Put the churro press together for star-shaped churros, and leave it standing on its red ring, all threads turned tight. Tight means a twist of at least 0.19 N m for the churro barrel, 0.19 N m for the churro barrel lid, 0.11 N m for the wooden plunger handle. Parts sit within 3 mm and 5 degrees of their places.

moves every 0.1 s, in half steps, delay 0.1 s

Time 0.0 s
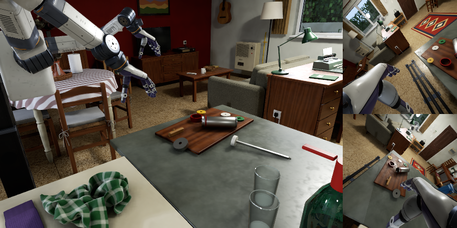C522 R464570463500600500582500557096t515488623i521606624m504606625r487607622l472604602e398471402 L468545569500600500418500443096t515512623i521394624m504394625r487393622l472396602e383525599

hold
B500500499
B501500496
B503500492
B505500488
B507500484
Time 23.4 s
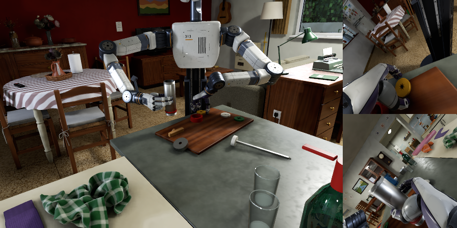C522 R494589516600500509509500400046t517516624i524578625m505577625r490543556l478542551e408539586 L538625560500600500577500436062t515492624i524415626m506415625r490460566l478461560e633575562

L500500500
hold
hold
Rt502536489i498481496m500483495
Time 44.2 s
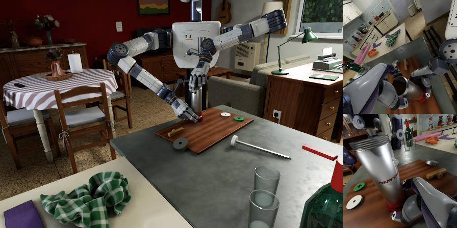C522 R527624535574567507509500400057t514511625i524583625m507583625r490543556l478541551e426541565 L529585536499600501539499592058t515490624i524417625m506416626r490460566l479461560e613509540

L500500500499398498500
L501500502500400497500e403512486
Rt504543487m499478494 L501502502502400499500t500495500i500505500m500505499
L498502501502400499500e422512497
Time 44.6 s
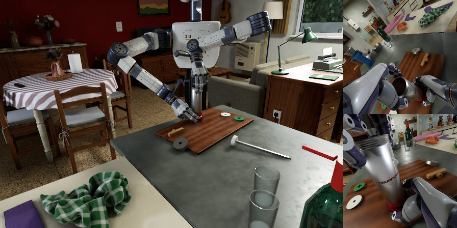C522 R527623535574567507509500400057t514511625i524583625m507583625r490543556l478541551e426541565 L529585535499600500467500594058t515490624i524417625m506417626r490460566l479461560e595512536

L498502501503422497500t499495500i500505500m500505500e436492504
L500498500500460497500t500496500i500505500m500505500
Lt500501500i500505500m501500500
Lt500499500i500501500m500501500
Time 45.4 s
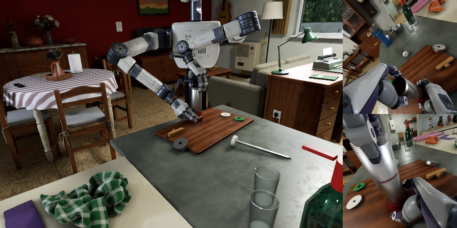C522 R527624535574567506509500400057t515511624i524583625m506583625r490543556l478541551e426541565 L528585535500600500451500587047t516484624i524423626m506422625r490460564l479461558e593508537

L503500500500600500500t501473494i499514497m500514496r500500497l501499498
L500500500500600500500l501499498
L500500500500600500500r500500497l501499498e597494521
L500500500501600502500r500500497l500500498
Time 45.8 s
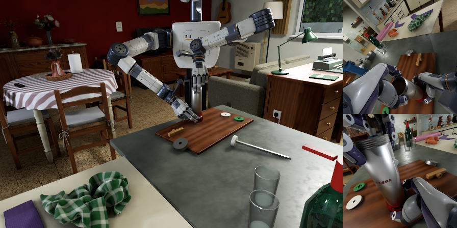C522 R527624535574567506509500400057t515511624i524583625m506583625r490543556l478541551e426541565 L529585535500600501513499599046t516484624i524424625m507422625r490460561l479460556e607507539

L500500500500598503500e588492528
L502500499500594503500t500473494r500499497l500500498
L502500499501586502500
L500500500501572502500l500499498e515468519
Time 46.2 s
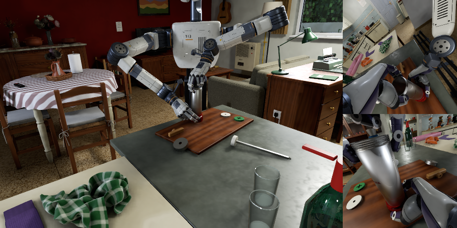C522 R527624535574567506509500400057t515511624i524583625m506583625r490543556l478541551e426541565 L529585536501600501580499560046t516484624i525424625m507422625r490459558l479460553e625504545

L499500498501558502500
L500500497501552502500m499514497r499499499
L499500496501552502500e516532494
L499500498498554501500e531582487
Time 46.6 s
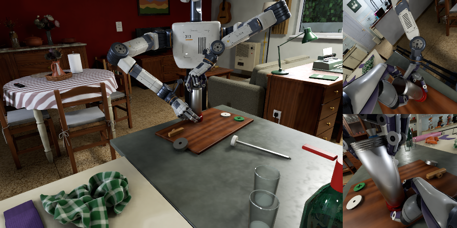C522 R527624535574567506509500400057t515511624i524583625m506583625r490543556l478541551e426541565 L529585536501600501597499525046t515484624i525424625m507422625r490459556l478459552e625499547

L500500500498558501500r500498499l500499499e533608486
L502500499500562500500e514606486
L500500497500572500500
L499502498500588500500
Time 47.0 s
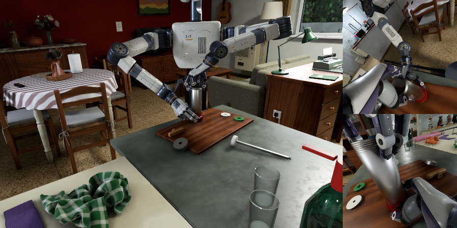C522 R527623535574567506509500400057t515511624i524583625m506583625r490543556l478541551e426541565 L529585535501600500598499479046t515484624i525424625m506422625r490457555l478458551e629522543

L498502501500596500500
L498500501500600500500e425526471
L499500498500602500500
L499500498499600498500
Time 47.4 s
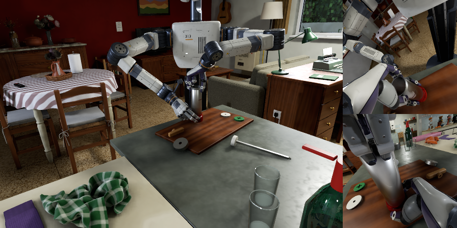C522 R527624535574567506509500400057t515511624i524583625m506583625r490543556l478541551e426541565 L529585536500600500568500427046t515484624i525424625m506422625r490457555l478458551e619529539

L498502501499600498500e407496481
L498502501499596498500e410482486
L500500500499566498500
hold
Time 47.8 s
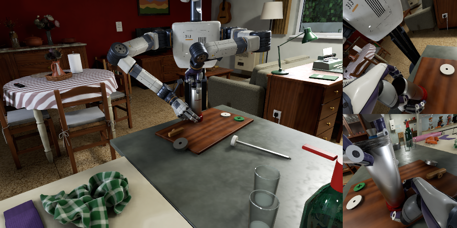C522 R527623535574567506509500400057t515511624i524583625m506583625r490543556l478541551e426541565 L529585536499600500503500400046t515484624i525424625m506422625r490457555l478458551e602529535

hold
L502500499
Lt501478495i498511498m500511497
Lt500492499i499504500m500504499
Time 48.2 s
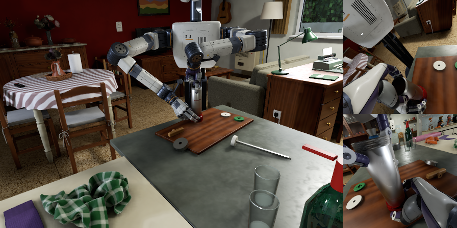C522 R527623535574567506509500400057t515511624i524583625m506583625r490543556l478541551e426541565 L529585536500600500492500400046t515484624i524424625m506422625r490457555l478458551e599528535

L499500498500500497500t500501500i500499500m500499500
L502502499t500503500i501497500m500497500
L502502499500496500500t500504500i500495500m500495500
L500502500500464500500t500506500i500494500m500494500r500501502l500501501e530500501
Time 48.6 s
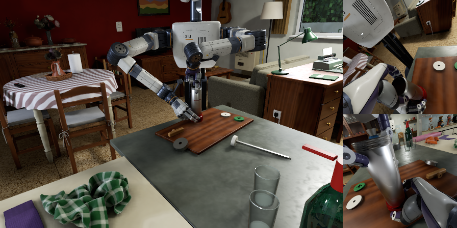C522 R527623535574567506509500400057t515511624i524583625m506583625r490543556l478541551e426541565 L529585535501600500492500400050t515486624i524422625m506421625r490457555l478458551e598528535

L500500500500426500500t500504500m500497500r500502506l501503503
L502500499500404500500t500502500i499498500r500502504l501502506e585498513
L503500500500400500500t500499500r500502506l501501504
L500498500500398500500t500499500r500501505l500500502e586482523
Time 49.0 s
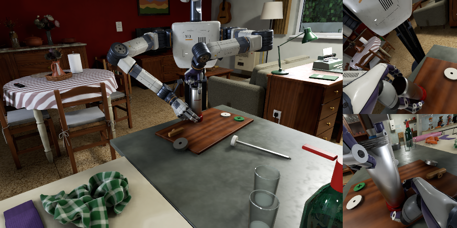C522 R527624535574567506509500400057t515511624i524583625m506583625r490543556l478541551e426541565 L529586535501600500535499406060t515491624i524416625m506416625r490459560l478460554e609528536

L500498500500400503500l500500502
L500498500500402503500e573464528
L501500502500402503500r500500502
L498498501498414501500l500500502e532426523
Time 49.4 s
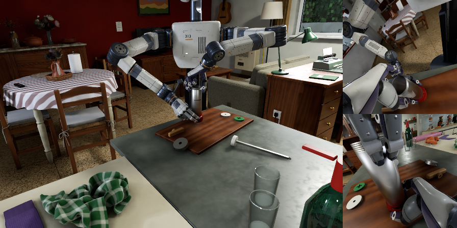C522 R527624535574567506509500400057t515511624i524583625m506583625r490543556l478541551e426541565 L529586535501600501592499461059t515490624i523416625m506416625r490460565l478460557e628520543

L498498501500430503500
L500498500500438500500
L501500502500440500500e498454510
L501500502500440500500l501501501
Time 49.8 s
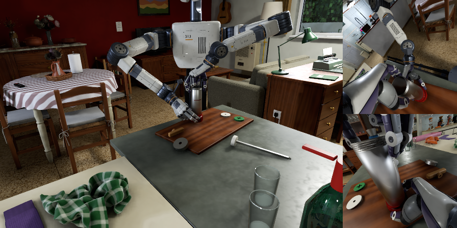C522 R527624535574567506509500400057t515511624i524583625m506583625r490543556l478541551e426541565 L529585535501600501599499512059t515490624i523416625m506416625r490460566l478460559e629507546

L501502502500442500500
L500500500500440500500
L497498500500426500500
L497500500500414500500
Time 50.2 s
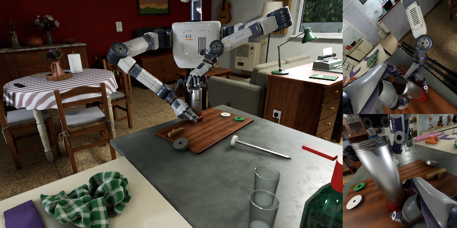C522 R527624535574567506509500400057t515511624i524583625m506583625r490543556l478541551e426541565 L529586536501600501588499548059t515490624i523416625m506416625r490460566l479461560e628507546

L499500498498406501500
Rt502543488 L499500498498402501500e419512471
L497500500500400500500
L499500498500400497500e397506476
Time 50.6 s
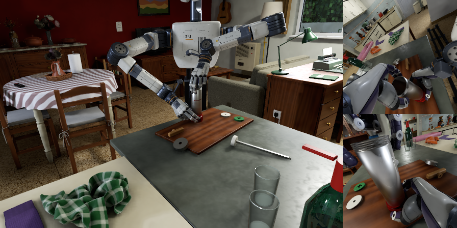C522 R527624535574567506509500400057t515511624i524583625m506583625r490543556l478541551e426541565 L529585535499600501540500592059t515490624i523416625m506416625r490460566l479461560e618512540

L500502500500398497500
L500500500500400497500t500495500i500505500m500505500e406518487
L500502503502400499500e412506494
L500500503502404499500i500505500m500505500
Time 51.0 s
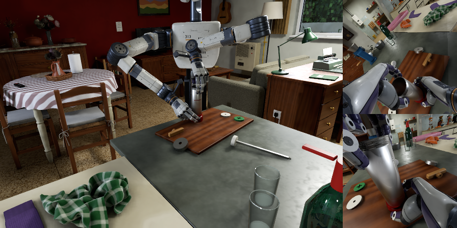C522 R527623535574567506509500400057t514511624i524583625m506583625r490543556l478541551e426541565 L529585535498600500460500592055t515488624i523419625m506418626r490460566l479461560e594515536

L501500502500436497500t500501500i500505500m500505500
Li500505500m500505500
L501500502502494499500t501500500i501500500m500501500
L500500500502504499500t501489499i500502500m500502499r500500499l500500499
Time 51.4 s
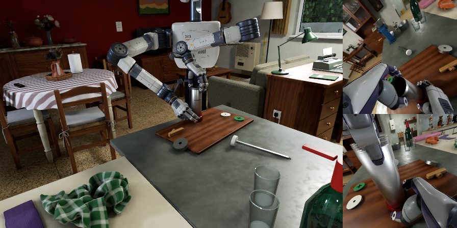C522 R527623535574567507509500400057t514511624i524583625m506583625r490543556l478541551e426541565 L529585535499600499429500571050t514489624i524424625m506423626r490460566l479461560e588517536

L500502500502536499500t502478497i499506499m500506498r500500497l500500497
L500502500500574500500t502472494i498512498m500512496l501500497e548478502
L502500499500596500500t501475495r500500497
L502500499500600500500t501474494i499514497m500514496r500500497l501499497e580472509
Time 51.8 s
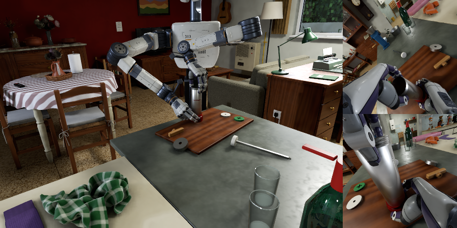C522 R527623535574567506509500400057t514511624i524583625m506583625r490543556l478541551e426541565 L529585535499600500458500591046t516484624i524423625m506423625r490460563l479461557e596513536

L502500499500600500500
L500500500500600500500r500500497e601486518
L500500500501602502500t500473494m500513497r500500497l500500498
L503500500501600502500e595492531
